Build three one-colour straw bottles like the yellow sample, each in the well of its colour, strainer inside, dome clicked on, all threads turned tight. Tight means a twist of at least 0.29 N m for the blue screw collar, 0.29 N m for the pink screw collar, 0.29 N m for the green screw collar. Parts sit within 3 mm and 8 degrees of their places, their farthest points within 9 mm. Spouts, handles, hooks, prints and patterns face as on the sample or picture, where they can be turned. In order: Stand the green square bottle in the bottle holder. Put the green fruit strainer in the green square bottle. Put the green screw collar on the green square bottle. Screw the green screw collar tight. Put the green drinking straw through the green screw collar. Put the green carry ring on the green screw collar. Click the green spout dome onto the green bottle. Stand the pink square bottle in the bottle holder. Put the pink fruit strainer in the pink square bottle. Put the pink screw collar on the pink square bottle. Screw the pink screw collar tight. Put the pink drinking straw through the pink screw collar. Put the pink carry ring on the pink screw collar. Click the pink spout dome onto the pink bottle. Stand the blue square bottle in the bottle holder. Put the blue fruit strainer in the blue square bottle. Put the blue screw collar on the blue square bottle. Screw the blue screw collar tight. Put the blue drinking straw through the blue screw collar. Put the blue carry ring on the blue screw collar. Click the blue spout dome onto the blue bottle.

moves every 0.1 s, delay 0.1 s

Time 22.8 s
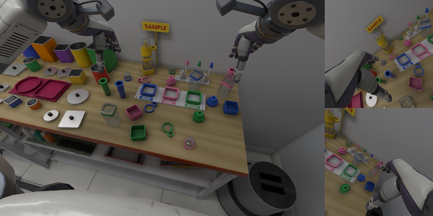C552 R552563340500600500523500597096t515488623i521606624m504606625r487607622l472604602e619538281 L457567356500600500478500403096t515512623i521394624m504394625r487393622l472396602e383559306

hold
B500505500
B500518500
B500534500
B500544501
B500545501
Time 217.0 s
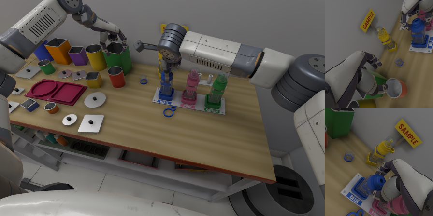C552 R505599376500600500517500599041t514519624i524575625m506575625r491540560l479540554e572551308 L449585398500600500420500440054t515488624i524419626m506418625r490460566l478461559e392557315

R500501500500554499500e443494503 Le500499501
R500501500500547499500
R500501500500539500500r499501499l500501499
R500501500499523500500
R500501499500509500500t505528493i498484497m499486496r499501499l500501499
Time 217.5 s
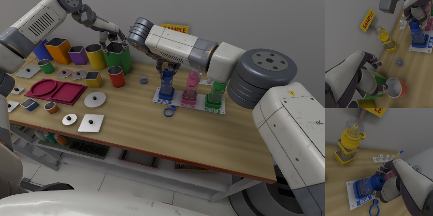C552 R505599376500600500586500551041t514519624i524575625m506575625r490541557l479541552e547550309 L449584398500600500420500440054t515488624i524419626m506418625r490460566l478461559e393557315

Rt505525494i498486498m499487497r500501499
Rr500502499
Rm500487496
hold
Rt502519496i499489498m500491497
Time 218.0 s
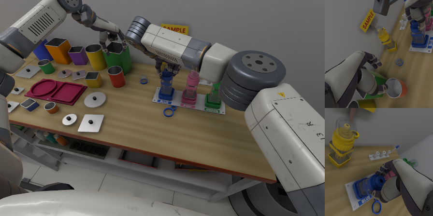C552 R505599376500600500590500544042t515518624i524576626m505575625r490543556l478542551e544550309 L449584398500600500420500440054t515488624i524419626m506418625r490460566l478461559e392557315

Rt500507499i500496499m500497499
Rt500499500i500501500m500501500
Rt500497500i500503500m500503500
Rt500496500i500505500m500505500
Rt500492500i500508500m500508500r500499502l501498503
Rt500495500i500504500m501505500r500498506l500499502
Rt500498500r500498504l501498505
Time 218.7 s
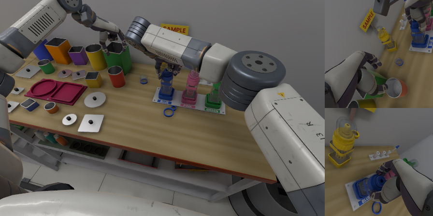C552 R505599376500600500590500544057t515511624i524583626m506582625r490543557l478541552e544550309 L449585398500600500420500440054t515488624i524419626m506418625r490460566l478461559e392557315

Ri500499500r500498506l500499503
Rt500501500r500499505
R500500500500498500500l500500502
R500500500500486500500r500500502
R500500500500472500500
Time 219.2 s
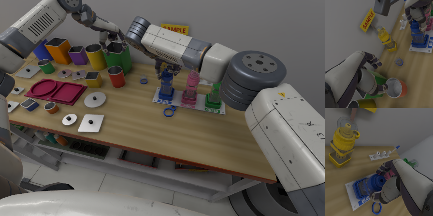C552 R505599376500600500589500546057t515511624i524583626m506583625r490540565l478540557e544550309 L449585398500600500420500440054t515488624i524419626m506418625r490460566l478461559e393557315

R501500500500459500500r500500501l500500502e548494502
R501500500499450500500
R501500500499446500500
R500500500500445500500l501500501e552501493 Le500500501
R500500500500445501500 Le501503501
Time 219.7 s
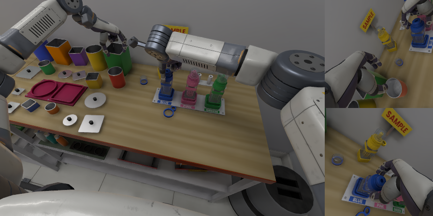C552 R505600376501600499529500596057t515511624i524583626m506583625r490540566l478539559e566550309 L449585398500600500420500440054t515488624i524419626m506418625r490460566l478461559e392557315

R500499500500446501500
R500499500500449501500e529505492
R500500500500453501500
R500500501500455501500
R500500501500456501500
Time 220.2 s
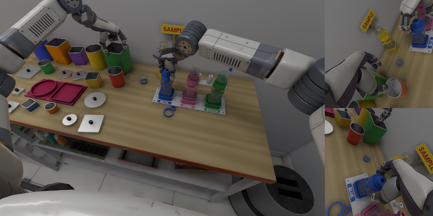C552 R505600376501600500443501582057t515511624i524583626m506583625r490540566l479539560e583551305 L449585398500600500420500440054t515488624i524419626m506418625r490460566l478461559e392557315

R500500501500456501500
R499500501500459501500
R499500500500464500500
R499500500501477500500
hold
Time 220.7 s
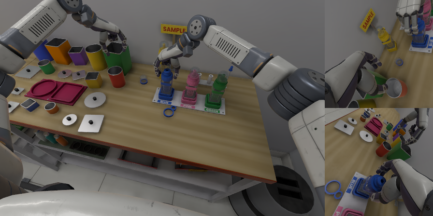C552 R505600376500600500404500527057t515511624i524583626m506583625r490540566l479539560e577559306 L449585398500600500420500440054t515488624i524419626m506418625r490460566l478461559e392557315

hold
hold
hold
R500499500t500505500i500495500m500495500
R501499500e501495501
Rt500505500i500495500m500495500
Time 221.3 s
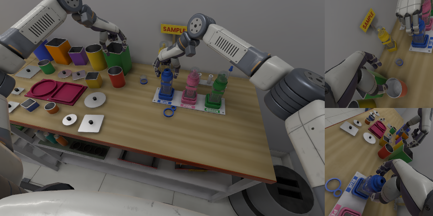C552 R505600376500600500403500524055t515512624i524582626m506582625r490540566l479539560e575559307 L449585398500600500420500440054t515488624i524419626m506418625r490460566l478461559e393557315

R501499500500502500500t500504500i500495500m500495500
R500500500500514500500t500504500i500494500m500495500
R500500501500528500500t500499500i500497500m500499500
R501500500500538500500t501513498i499494499m500495498r500500499l500500499
R501501499500542500500t502527494i498488497m499489496r500500497l500500497
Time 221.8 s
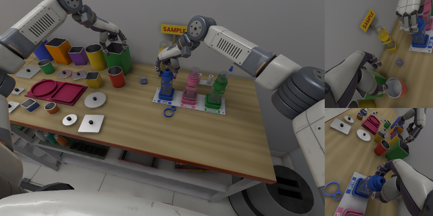C552 R505599376500600500409500542046t515515625i524575626m507576626r490540566l479539560e580557306 L449585398500600500420500440054t515488624i524419626m506418625r490460566l478461559e393557315

R500501500500544500500t504537489i498483496m499484495
R499501500500544500500r500500497l501500497
R499501500500545500500t504536489i498481495m500482495r500500497
R499501500500549500500r500500497l501501498
R500501501500553501500r500500497l500500498
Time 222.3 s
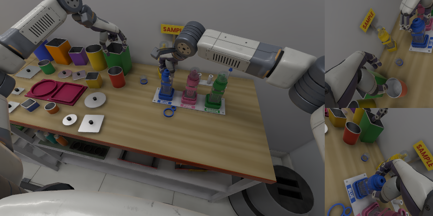C552 R505600376501600500463500593042t515518624i524575625m506575625r490540562l479540556e582549305 L449585398500600500420500440054t515488624i524419626m506418625r490460566l478461559e392557315

R500501501500555500500
R500501501500555500500r500501497l500500498e453497508
R499501500500555500500
R500501500500554500500
R500501500500548499500r500501498l500501499
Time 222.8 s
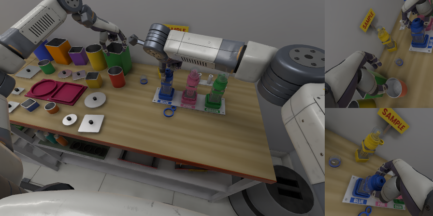C552 R505600376500600500553500585042t515518624i524574625m506574625r490541558l479540553e562547309 L449585398500600500420500440054t515488624i524419626m506418625r490460566l478461559e393557315

R500501499500539499500
R500501499500524500500e470500497
Rr499501499l500501499
hold
hold
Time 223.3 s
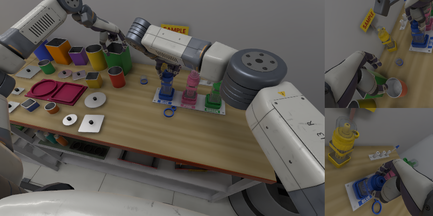C552 R505600376500600500590500543042t515518624i524574625m506574625r490542556l478541551e544549309 L449585398500600500420500440054t515488624i524419626m506418625r490460566l478461559e393557315

hold
Rt501519496i499490498m500491497
Rt499500500i500499500m500499500
Rt500498500i500502500m500502500
Rt500497500i500504500m500504500
Rt500493500i500509500m500509500r500499502l500499501
Rt500494500r500498506l501497503
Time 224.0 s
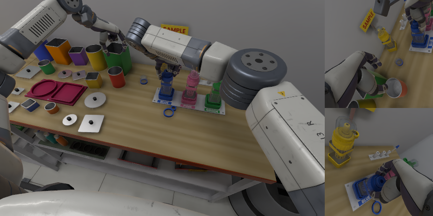C552 R505600376500600500590500544047t515515624i524577625m506577625r490542556l478542551e544549309 L449585398500600500420500440054t515488624i524419626m506418625r490460566l478461559e392557315

Rt500497500i500503500m500503500r500500505l500499504
Rt500501500r500500503l500499503
Rr500500502l500501504
R499500500r500500502
R499500500500492500500r500500502
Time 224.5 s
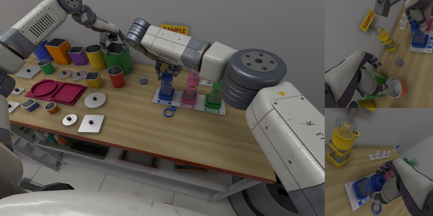C552 R505600376500600500590500544057t515511624i524583625m506583625r490541562l478540556e544549309 L449585398500600500420500440054t515488624i524419626m506418625r490460566l478461559e392557315

R499500500500479500500r500500502
R501499500500465500500r500500502l500499501
R501500500500454500500r500500502
R501500500500447500500l501499501e557496497
R500500500499446500500r500499501
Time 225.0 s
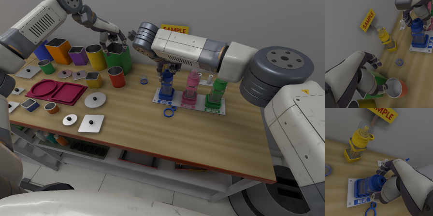C552 R505600376500600500562500578057t515511624i524583625m506583625r490541565l478540558e558548309 L449585398500600500420500440054t515488624i524419626m506418625r490460566l478461559e393557315

R500500500499445500500e548501492
R500501500500445501500l500500501
R501500500500447501500e535508491 Le500500500
R501500500500451501500e523505493 Le500500500
R500500501500454501500
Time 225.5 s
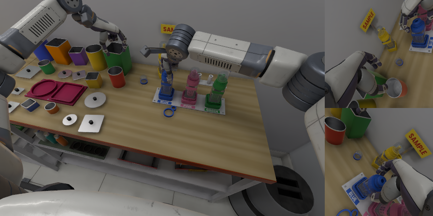C552 R505600376501600500473500596057t515511624i524583625m506583625r490540566l478539560e581550306 L449585398500600500420500440054t515488624i524419626m506418625r490460566l478461559e392557315

R499500501500456501500
R499500501500457501500
R500500501500458501500
R500501500500461500500
R500500500500469500500
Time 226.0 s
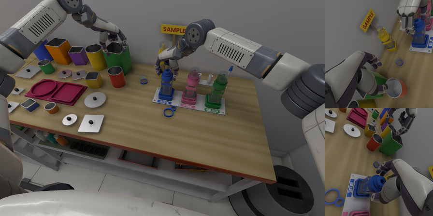C552 R505600376500600500414500550057t515511624i524583625m506583625r490540566l478539560e581556305 L449585398500600500420500440054t515488624i524419626m506418625r490460566l478461559e392557315

R499500500500483500500
R500500500
hold
hold
R501499500t500505500i500495500m500495500
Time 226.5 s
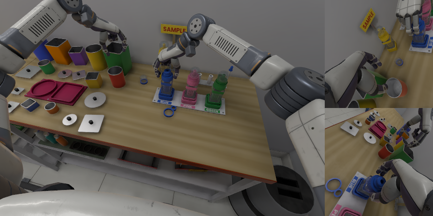C552 R505600376500600500403500524057t515511624i524583625m506583625r490540566l478539560e575559307 L449585398500600500420500440054t515488624i524419626m506418625r490460566l478461559e392557315

R502499501
Rt500505500i500495500m500495500
R501499500500502500500t500504500i500495500m500495500
R500500500500512500500t500504500i500495500m500495500e512494497
R500500500500525500500t500500499i500499500m500499500
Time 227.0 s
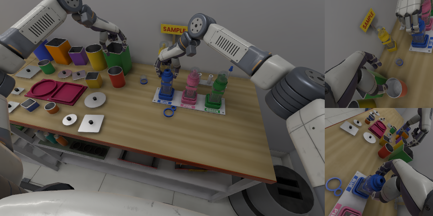C552 R505600376500600500403500525046t515516625i524577626m506577625r490540566l478539560e576558307 L449585398500600500420500440054t515488624i524419626m506418625r490460566l478461559e392557315

R501500500500535500500t501514498i499495499m500495498r500500499l501500499
R500500500500540500500t503527494i498488498m500489497r500500497l501500497
R500501500500543500500t504536490i498483496m499483495e510484497 Le500500500
R499500500500544500500t503534490r500500497l501500497e501491500
R499500500500545500500t503535489i498480495m500481494r500500497l501500498
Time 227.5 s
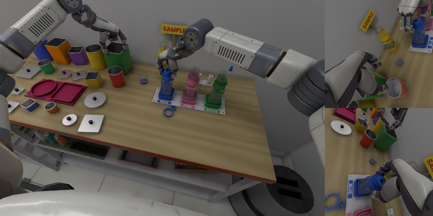C552 R505600376500600500433500574042t515519624i524575625m506576625r490540563l479539557e584552305 L449585398500600500420500440054t515488624i524419626m506418625r490460566l478461559e392557315

R500500500500547500500m500481494l501500498
R500500500501548500500r500500497l500500498
R500500501501549500500
R499500501500545500500i498482496r500501497l500500498e463494508
R499500501500538500500
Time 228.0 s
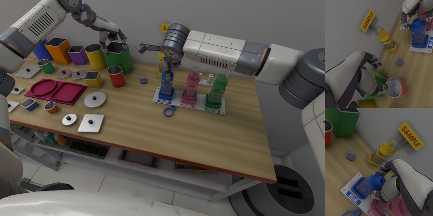C552 R505599376500600500508500600041t515518624i524575625m506575625r490540560l479540554e575548307 L449584398500600500420500440054t515488624i524419626m506418625r490460566l478461559e392557315

R500500500500529500500r500501498l500501498
R501501500500522500500
R501500500500517500500
R500500500500515499500r500501499l500501499
R500500500500515499500
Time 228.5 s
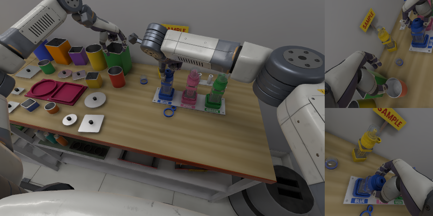C552 R505600376499600500555500584041t513518624i524574625m506575625r490541557l478541552e562548309 L449585398500600500420500440054t515488624i524419626m506418625r490460566l478461559e392557315

R500500500500516500500t507535489r499502499l500501499
R500500500500516500500
R501500500500516500500t510536489e482499500
R501500500500514499500
R501500499501510499500t513536489m499480493
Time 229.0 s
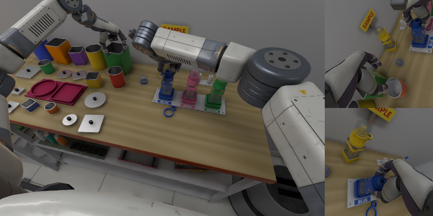C552 R505600376499600500574501567041t509519624i525573625m507576626r490543556l478542551e554549309 L449585398500600500420500440054t515488624i524419626m506418625r490460566l478461559e392557315

R501500499501507500500
R501500500500498500500t516536489 L501499500
R500500500499496500500
Rt517536488
hold
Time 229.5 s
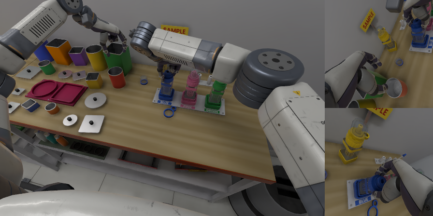C552 R505601376500600500577500564041t510519624i525573625m508576626r490543556l478542551e552549309 L449586398500600500420500440054t515488624i524419626m506418625r490460566l478461559e392557315

hold
R501499500t509521496i497490498m498488497
R501498500t501502500i500499500m500499500
R501496500t500498500i500502500m500502500
R500493500t500497500i500504500m501504500
R500482500t502493500i499508500m500507500r500499502l500499501
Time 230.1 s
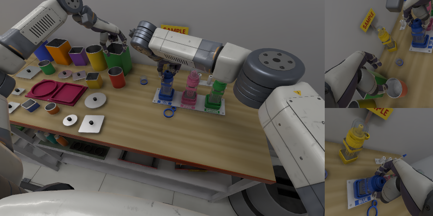C552 R505600376500600499577500564045t509516624i526574626m508577626r490543556l478542551e552549309 L449586398500600500420500440054t515488624i524419626m506418625r490460566l478461559e393557315

R501471500t504495500r500499504l500498504
R509460502500497500500t504498500i499503500m499500500l501497504
R520456504501494499500t503501500r500499506l501499505e521474498
R536465508501492499500t502502500i499499500e535478497
R548479511501491499500r500499505l501500503e545487495
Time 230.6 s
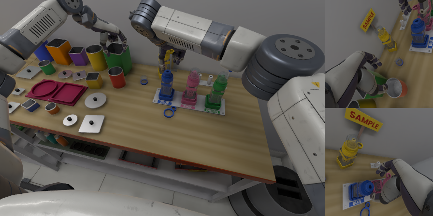C552 R509585377500600500575499566055t514511624i524581626m507582626r490541561l478539555e556541309 L449586398500600500420500440054t515488624i524419626m506418625r490460566l478461559e393557315

R555492513501491499500r500500502e550496493
R557499513501491499500r500500502l500500502e550501491
R556504513501491499500e547503489
R556507513502491499500l500500501e545505487
R556509513502491499500
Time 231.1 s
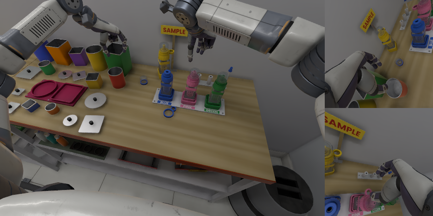C552 R535580383502600502563497577053t515513624i524581626m507581626r490540566l478539559e579538305 L449586398500600500420500440054t515488624i524419626m506418625r490460566l478461559e392557315

R556511513501492499500
R555512513501492499500
R554514513502491499500
R552518512502491499500e529512484
R550522511502492499500e525513485
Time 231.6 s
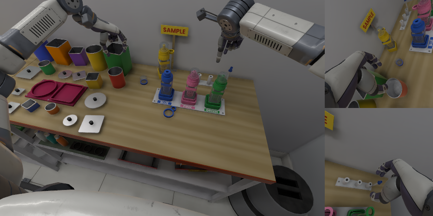C552 R564586390503600505550494586053t515513624i524581626m507581626r490540566l478539559e599543298 L449586398500600500420500440054t515488624i524419626m506418625r490460566l478461559e392557315

R538525508502493500500e519512488
R524525505501494500500
R510516502
hold
R499500500
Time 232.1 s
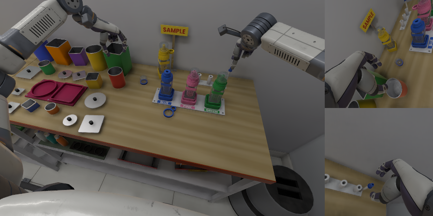C552 R581597394503600508540492591053t515513624i524581626m507581626r490540566l478539559e607549293 L449585398500600500420500440054t515488624i524419626m506418625r490460566l478461559e392557315

hold
hold
R499511500501499500500t500505500i500495500m499494499
R499520500
R500521499t500505500i500495500m500494500
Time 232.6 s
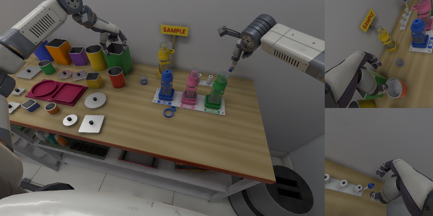C552 R580598394503600508540491591051t515514624i524580626m507579626r490540566l478539559e607550293 L449585398500600500420500440054t515488624i524419626m506418625r490460566l478461559e392557315

R500515500t500504500i500494500m500495500
R500508500t500504500i500494500m500495500
Rt500504500i500494500m500495500
Rt500504500i500494500m500495500
Rt500504500i500494500m500495500
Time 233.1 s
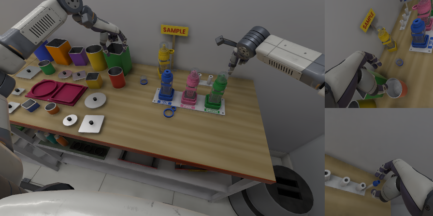C552 R580605394503600509539491591034t515521624i524570626m506570625r490540566l478539559e607553293 L449586398500600500420500440054t515488624i524419626m506418625r490460566l478461559e392557315

Rt500504500i500494500m500495500
Rt500504500i500494500m500495500
Rt500504500i500494500m500495500
Rt500505500i500494500m500495500
Rt500505500i500494500m500495500
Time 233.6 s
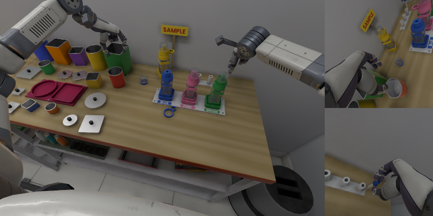C552 R580604394503600509539491591020t515526624i524561626m506562625r490540566l478539559e607553293 L449586398500600500420500440054t515488624i524419626m506418625r490460566l478461559e392557315

Rt500505500i500494500m500495500
Rt500505500i500493499m500495500
Rt500505500m500495500
Rt500503500m500495500
Rt500504499m500498499
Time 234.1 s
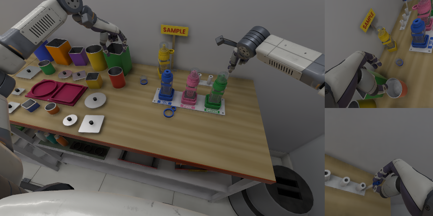C552 R580604394503600509539491591006t515533625i524552626m506555626r490540566l478539559e607553293 L449585398500600500420500440054t515488624i524419626m506418625r490460566l478461559e392557315

Rt501508497i499497499m500497497r500500497l501500498
R500493500
R500480500t500509498i499495499m500495498r500500497l501500497
R499465500500498500500r500500497
R497453499500496500500l501500498e501476499
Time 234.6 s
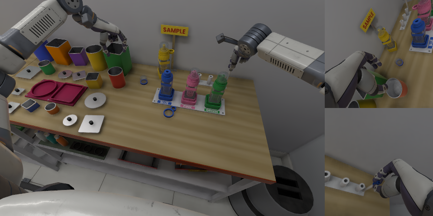C552 R580601394503600509539491591004t515534624i524551626m507555625r490540563l479539557e607552292 L449586398500600500420500440054t515488624i524419626m506418625r490460566l478461559e392557315

R489449497500493500500r500500497l500501498
R478452494500491500500
R466460492500489500500r500501497l500501498
R458466490500488500500
R453472489499487500500e489484506
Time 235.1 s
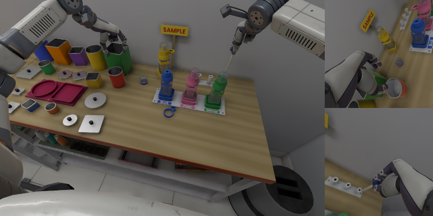C552 R572578392502600509528490596003t515534625i524550626m507554626r490541559l479540554e607541292 L449585398500600500420500440054t515488624i524419626m506418625r490460566l478461559e392557315

R451477488500488500500t501509498r500501499l500501499e488484506
R450481488500488500500
R448485487500488500500
R448485488500488500500
R448488488500488500500
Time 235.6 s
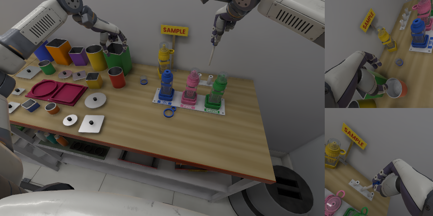C552 R547566386501600510506490599003t515534625i524550626m507554626r490542558l478541552e600535295 L449586398500600500420500440054t515488624i524419626m506418625r490460566l478461559e392557315

R447489488500488501500
R447490487500488501500e478493510
R447493487500488500500e475491510
R447497487500488500500
R454504489500489500500
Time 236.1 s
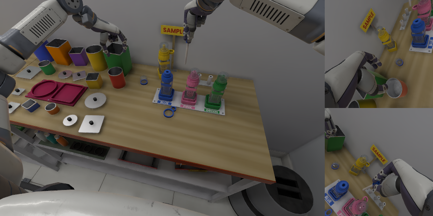C552 R520561379498600510485490598003t515534625i524550626m507554626r490542558l478541552e590532300 L449586398500600500420500440054t515488624i524419626m506418625r490460566l478461559e392557315

R467512493500492501500
R482514496500494501500
R493508498
Rt502509497i499498499
hold
